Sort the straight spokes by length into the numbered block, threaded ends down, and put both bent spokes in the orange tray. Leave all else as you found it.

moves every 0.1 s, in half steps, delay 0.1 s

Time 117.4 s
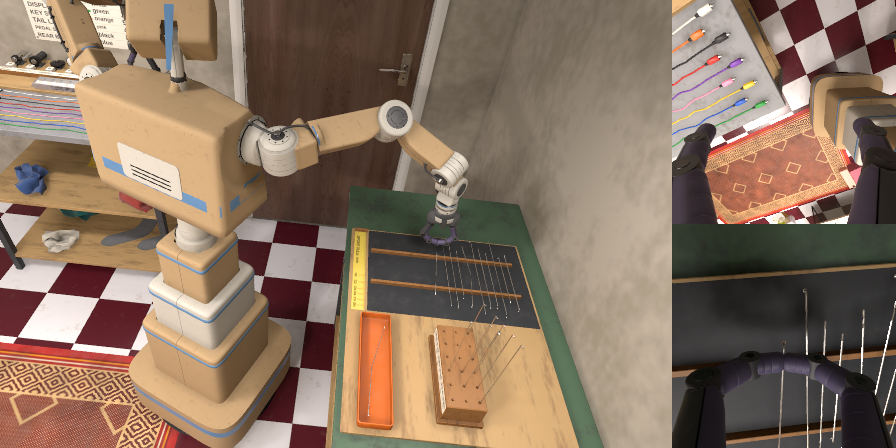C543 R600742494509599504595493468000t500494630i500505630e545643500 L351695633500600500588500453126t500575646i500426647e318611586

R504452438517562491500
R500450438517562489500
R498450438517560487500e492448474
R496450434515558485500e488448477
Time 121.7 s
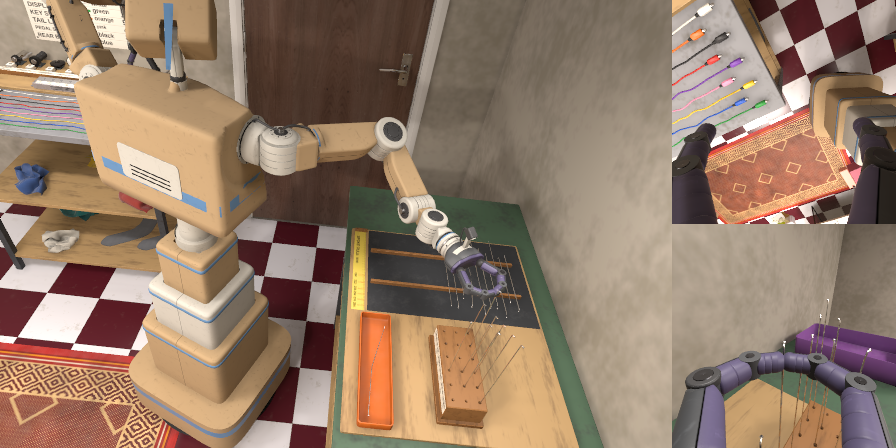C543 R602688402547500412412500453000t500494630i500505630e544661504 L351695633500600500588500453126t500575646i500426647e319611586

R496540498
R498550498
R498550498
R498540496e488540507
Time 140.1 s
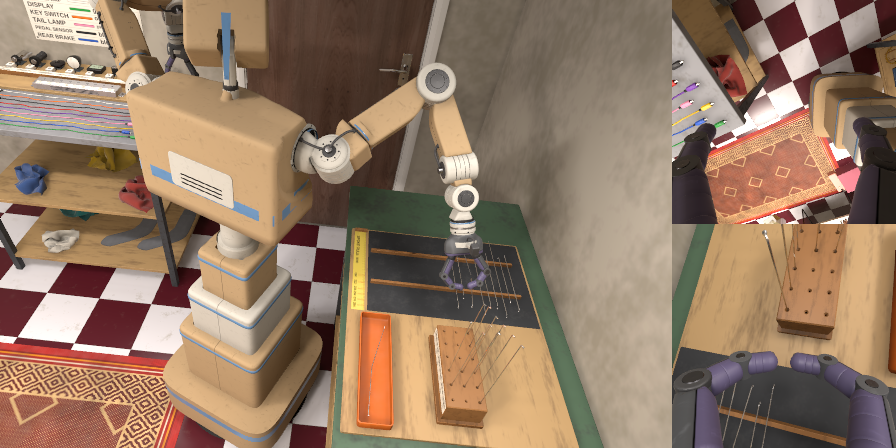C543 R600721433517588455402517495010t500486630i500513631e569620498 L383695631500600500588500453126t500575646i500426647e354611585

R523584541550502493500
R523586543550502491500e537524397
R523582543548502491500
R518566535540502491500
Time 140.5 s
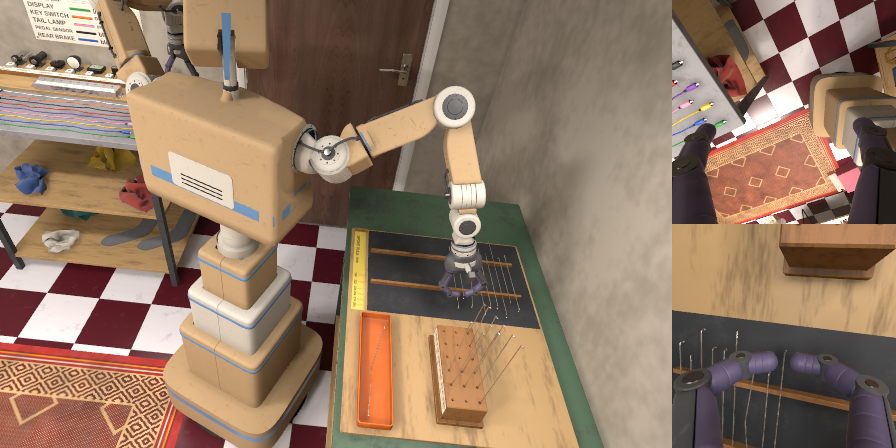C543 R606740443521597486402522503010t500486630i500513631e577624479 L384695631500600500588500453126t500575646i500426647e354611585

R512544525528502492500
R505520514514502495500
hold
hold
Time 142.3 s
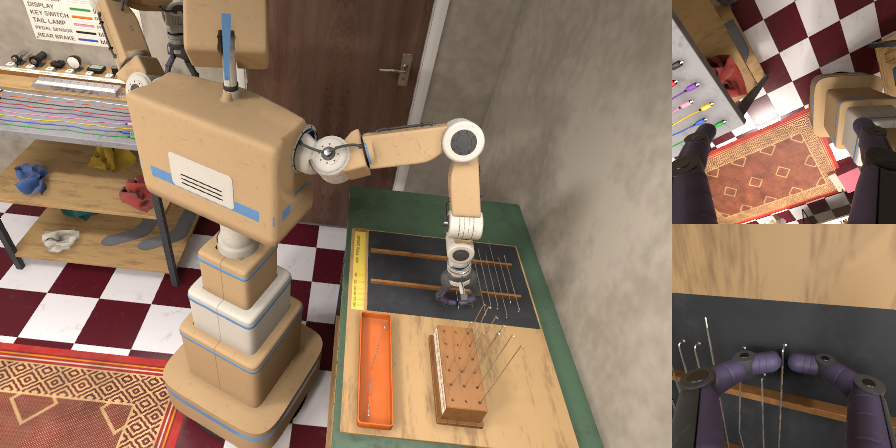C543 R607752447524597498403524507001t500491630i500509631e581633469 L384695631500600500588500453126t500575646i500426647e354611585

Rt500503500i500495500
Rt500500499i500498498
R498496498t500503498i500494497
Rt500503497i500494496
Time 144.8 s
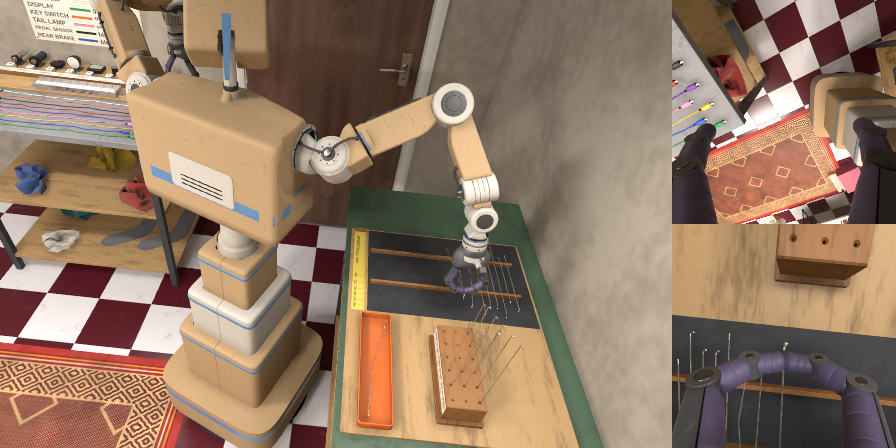C543 R603726437504595470400504499000t500494630i500506630e572619491 L384695631500600500588500453126t500575646i500426647e354611585

R481408453454494501500
R481408451454492499500
R481410451452490499500
R481414449450490497500
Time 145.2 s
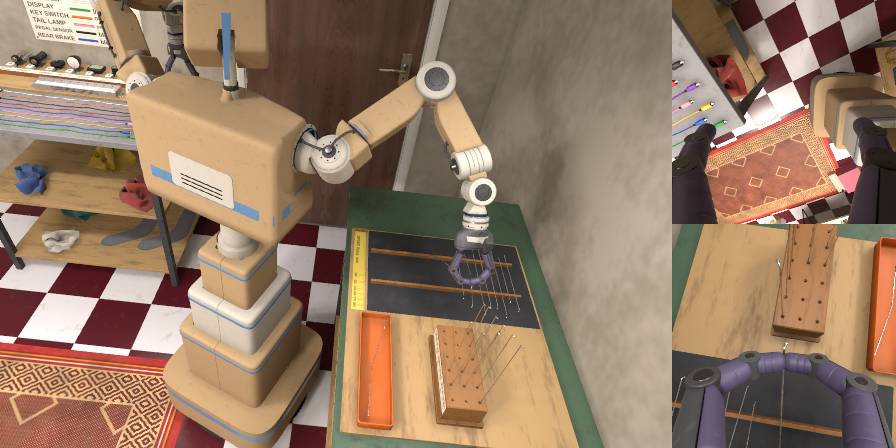C543 R599707427506581441400503493000t500494630i500506630e564619507 L384695631500600500588500453126t500575646i500426647e354611585

R479418447450490495500e474538566
R478426445450492495500e483548553
R480430441445492494500e493566547
R482438437443494494500e506592538
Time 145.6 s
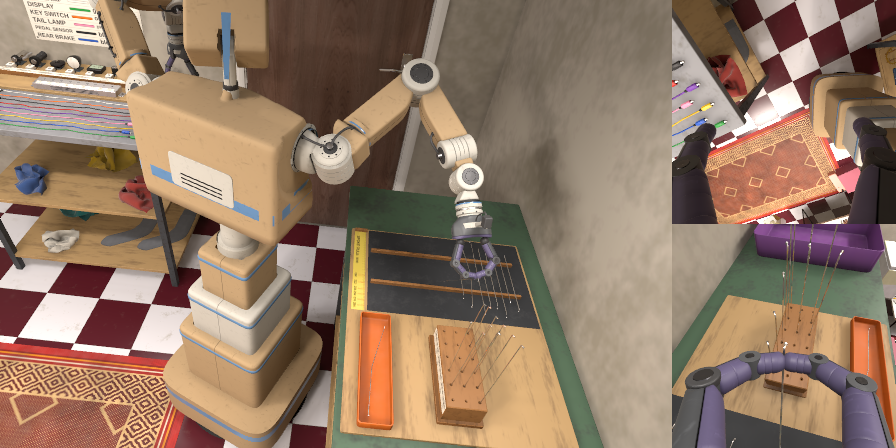C543 R595690415513555417401502485000t500494630i500506630e561629518 L383695631500600500588500453126t500575646i500426647e354611585

R484448435443494492500e516612529
R489462431443494492500e527636508
R495474430445494490500e529646486
R500486438457494493500e524624474
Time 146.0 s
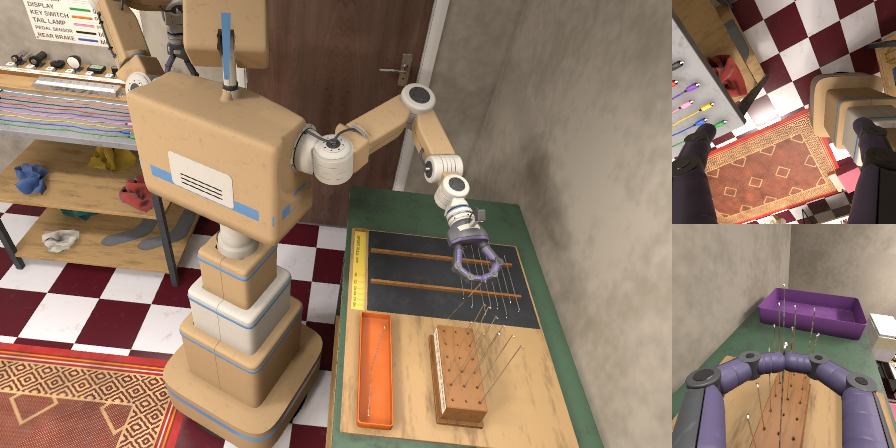C543 R593679402519517403402500480000t500494629i500506630e566654520 L383695631500600500588500453126t500575646i500426647e354611585

R505498454476496496500
R504500474488498497500t500503498i500495497
hold
R498498498
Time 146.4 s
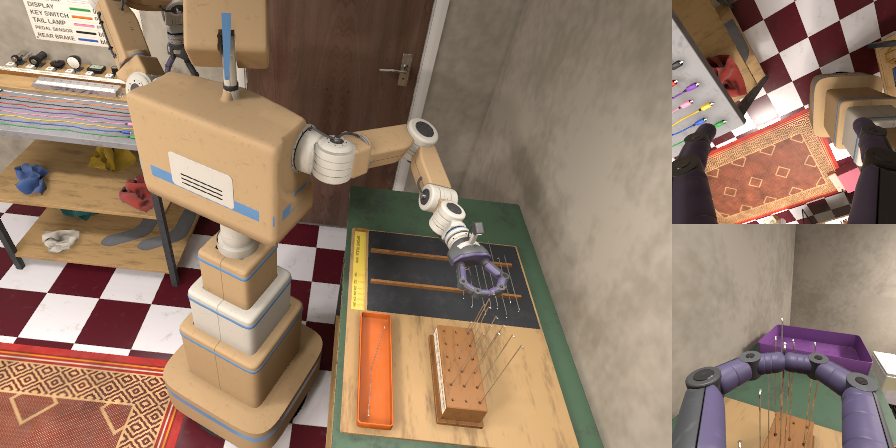C543 R594678394522500402402500478000t500494629i500506630e569666516 L384695631500600500588500453126t500575646i500426647e354611585

hold
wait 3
R500500498
hold
hold
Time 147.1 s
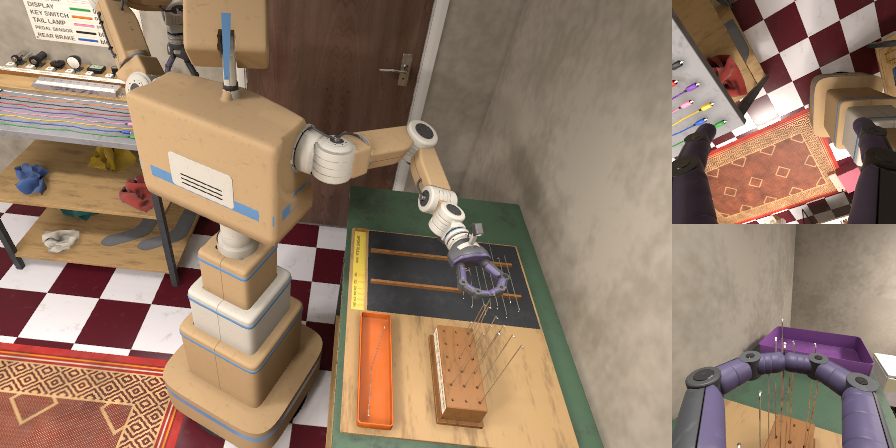C543 R594678394522500402402500478000t500494629i500506630e569666515 L384695631500600500588500453126t500575646i500426647e354611585

hold
R498502498
R498508498
R500512498
R500514498
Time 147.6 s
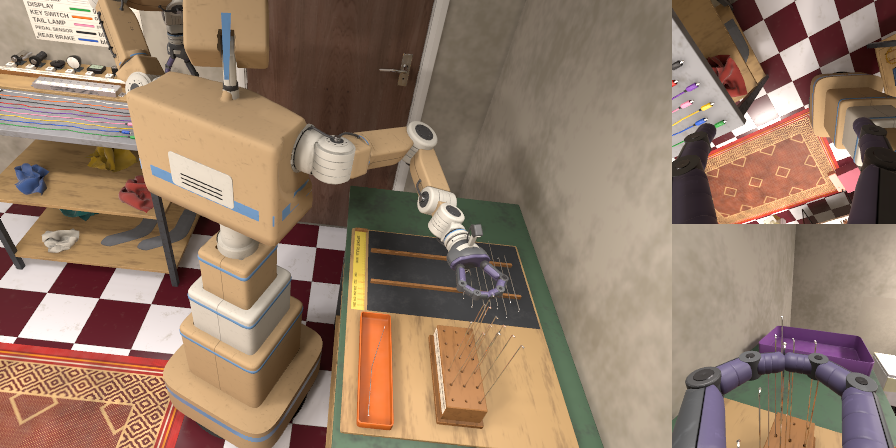C543 R594679394522500402402500478000t500494629i500506630e568667515 L383695631500600500588500453126t500575646i500426647e354611585

R500516498
R498518498
R498510498
R498504498
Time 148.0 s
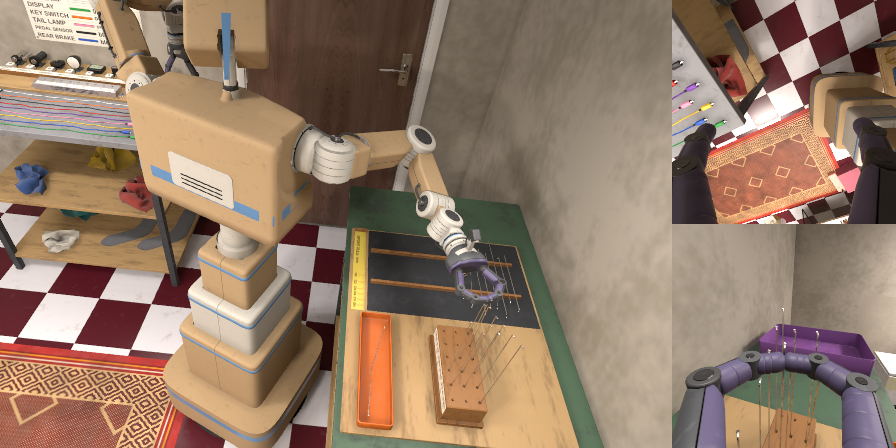C543 R594683394522500402402500478000t500494629i500506630e568670515 L384695631500600500588500453126t500575646i500426647e354611585

hold
hold
R500524498
R500548498
R500554498
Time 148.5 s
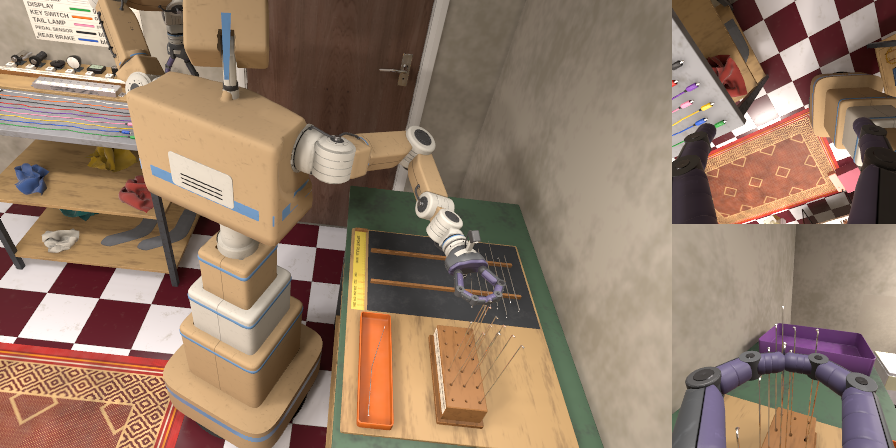C543 R594686394522500402402500478000t500494629i500506630e567674515 L383695631500600500588500453126t500575646i500426647e354611585

R498542498
R498524498
hold
hold
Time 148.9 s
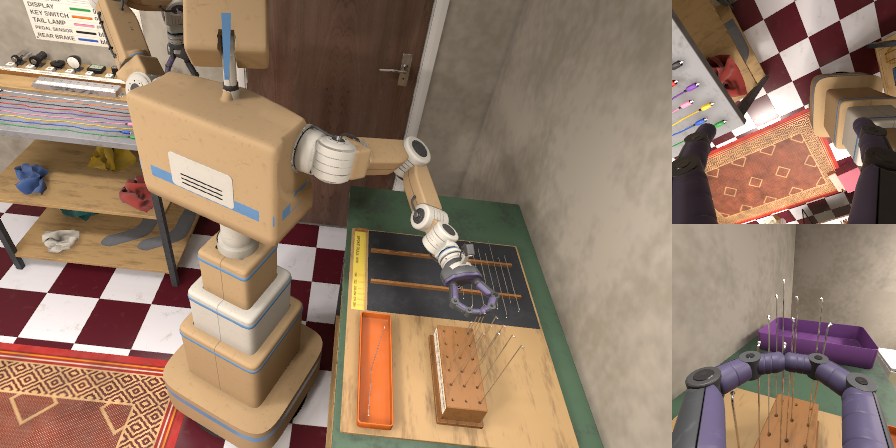C543 R594694394522500402402500478000t500494629i500506630e566678514 L384695631500600500588500453126t500575646i500426647e354611585

hold
Rt500501499i500498499
Rt500500501i500499500
Rt500498500i500502500
Rt500495500i500505500
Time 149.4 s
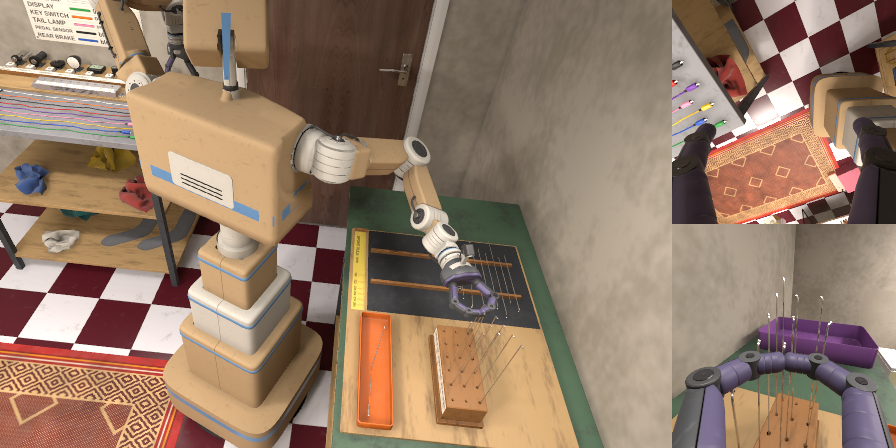C543 R594694394522500402402500478000t500494630i500506631e566678514 L384695631500600500588500453126t500575646i500426647e354611585

Rt500493500i500507500
hold
hold
hold
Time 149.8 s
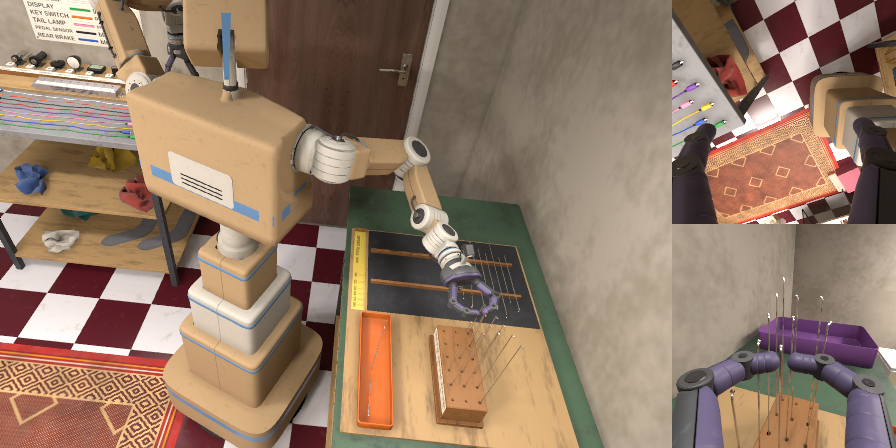C543 R594694394522500402402500478008t500487630i500512631e566678514 L383695631500600500588500453126t500575646i500426647e354611585

R497494508
R492484529
R493488549510500501500e483446543
R500504560524500500500
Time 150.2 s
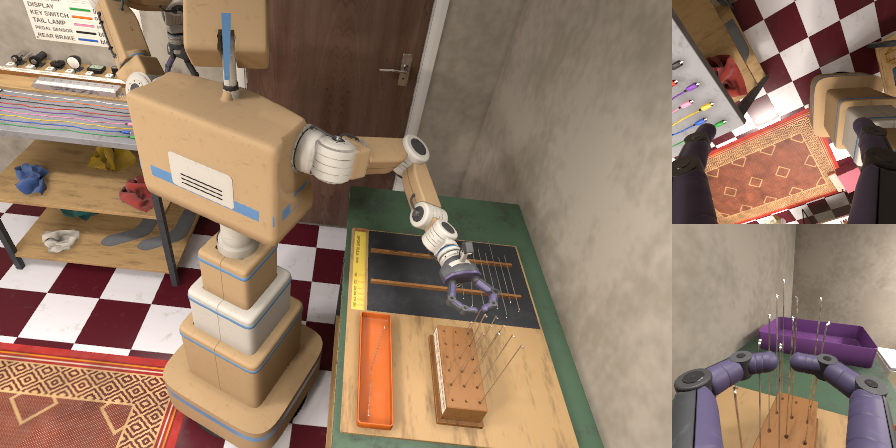C543 R593692400522503403402500478009t500487630i500513631e564673519 L384695631500600500588500453126t500575646i500426647e354611586

R506522568538502502500
R513534573546502503500
R517540573552502503500
R521544569554502500500
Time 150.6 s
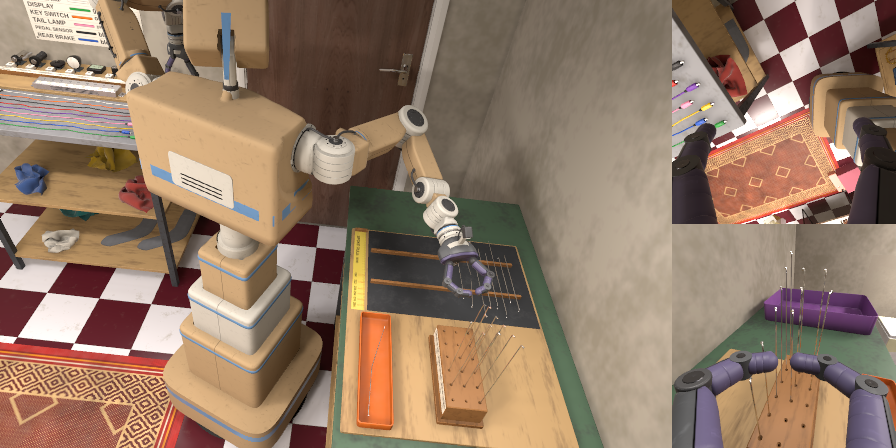C543 R595698413521528406402505479009t500487630i500513631e561652525 L383695631500600500588500453126t500575646i500426647e354611585

R524552567556502500500e503396478
R526556562556504498500e510408465
R528562558556504498500e519422451
R528564554556504498500
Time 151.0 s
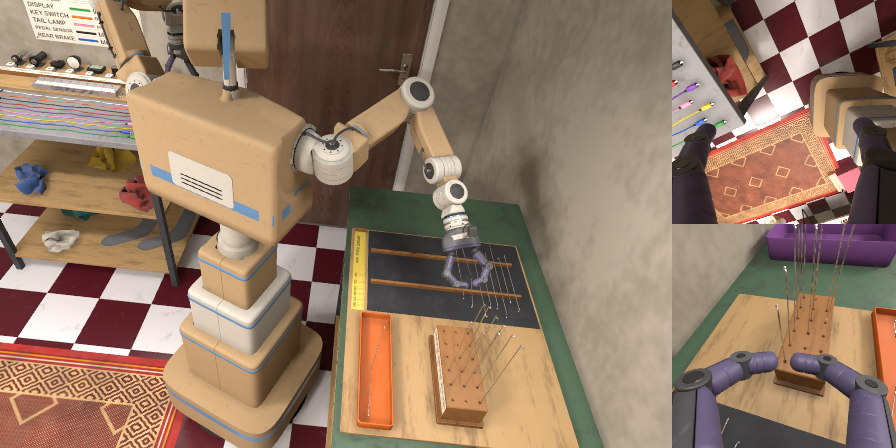C543 R600710427520561423402513485009t500487630i500513631e563633518 L383695631500600500588500453126t500575646i500426647e354611585

R527566552556504498500
R529566550556504498500
R527568548554504496500
R527568546554504494500
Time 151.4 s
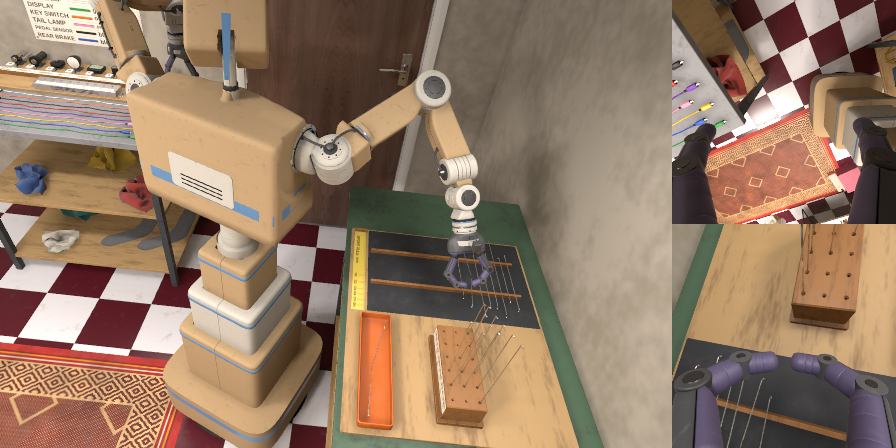C543 R606725439519585451402518494009t500487630i500513631e570626504 L383695631500600500588500453126t500575646i500426647e354611585

R525570550554504493500
R523570551554502493500e538508401
R519562547548502493500
R514548535538502494500
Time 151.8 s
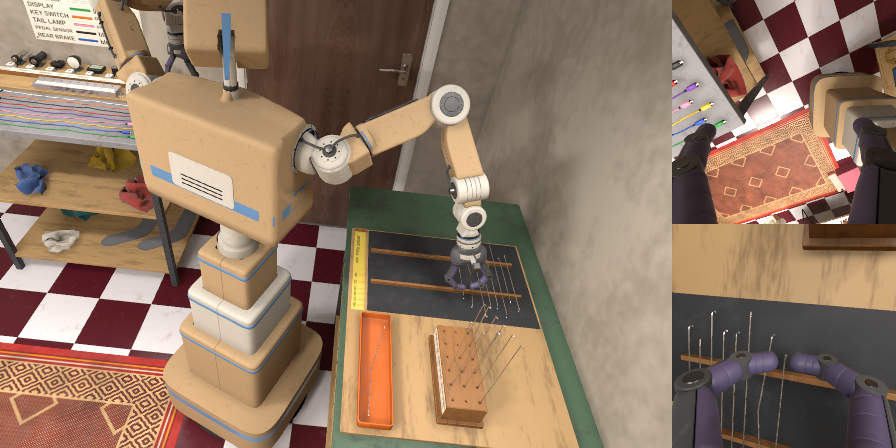C543 R612742452522597489403523505009t500487630i500513631e578628485 L384695631500600500588500453126t500575646i500426647e354611585

R507526522522500495500
R501510510510500497500
hold
hold
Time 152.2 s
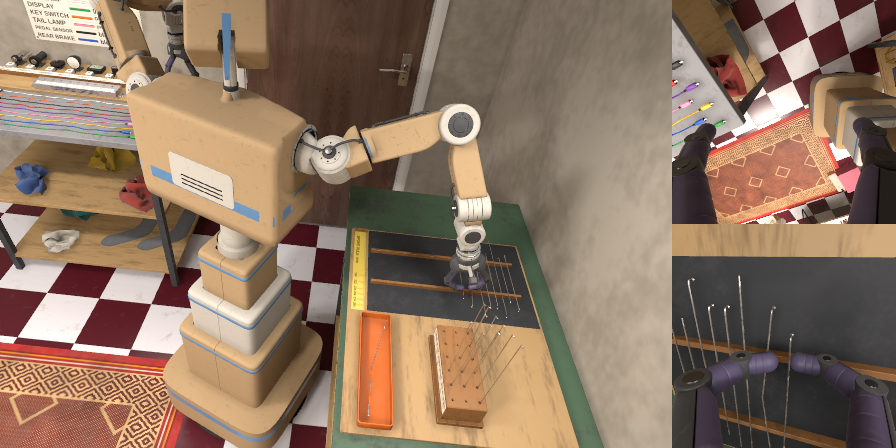C543 R613746455524597498403524508009t500487630i500513631e579630480 L384695631500600500588500453126t500575646i500426647e354611586

hold
hold
hold
R498496498
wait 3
R498514500
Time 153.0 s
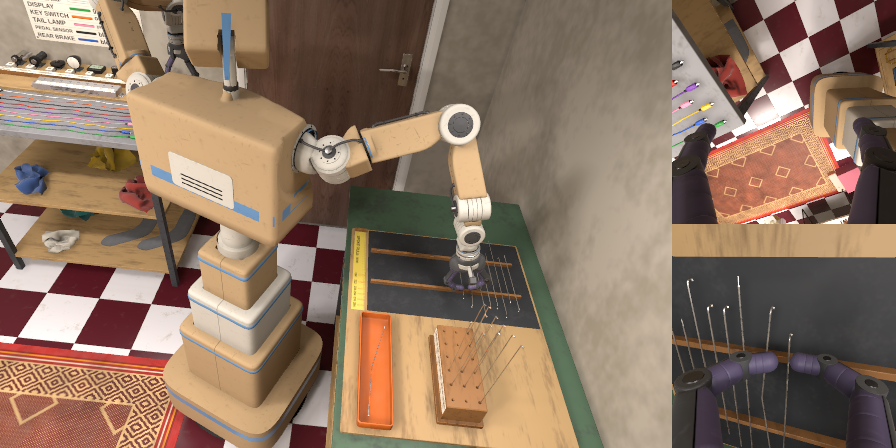C543 R613746455524597498403524508009t500487630i500513631e579630480 L384695631500600500588500453126t500575646i500426647e354611585

R498532500
R498532498
R498520498
R498508498502498498500
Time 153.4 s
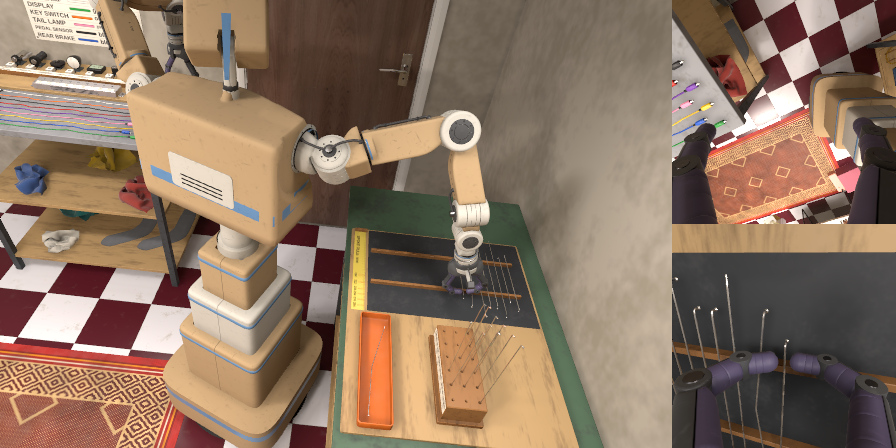C543 R613751455524597498403524508009t500487630i500513631e581634479 L384695631500600500588500453126t500575646i500426647e354611585

R498502500
R498498498500500500500
Rt500506500i500495500
hold
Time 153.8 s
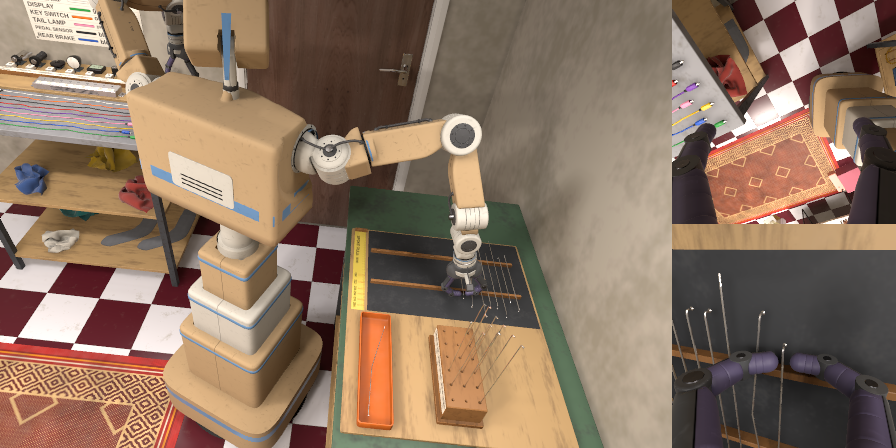C543 R613752455524597498403524507009t500487630i500513631e581635478 L384695631500600500588500453126t500575646i500426647e354611585

Ri500495500
Rt500504500i500495500
Rt500501500i500498500
Rt500500499i500496498
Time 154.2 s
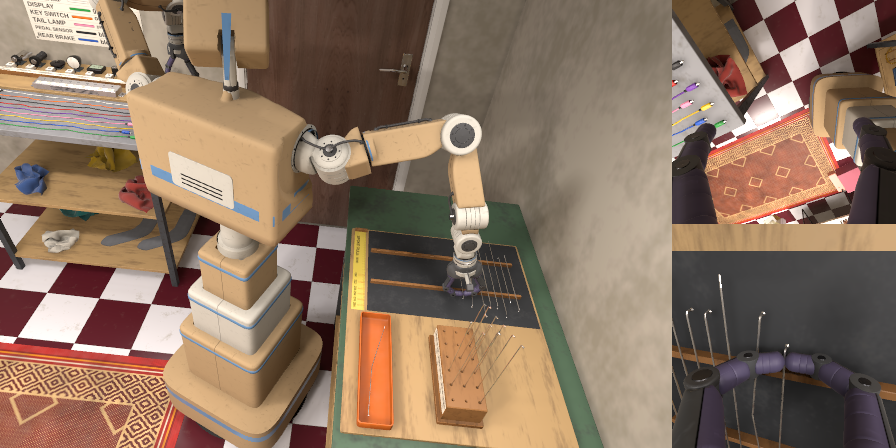C543 R613752455524597498403524507000t500493630i500508631e581635478 L384695631500600500588500453126t500575646i500426647e354611585

Rt500502497i500493495
R498496500t500505496i500491493
R498492500t500504497i500495496
R496484500501500508500t500505497i500493496
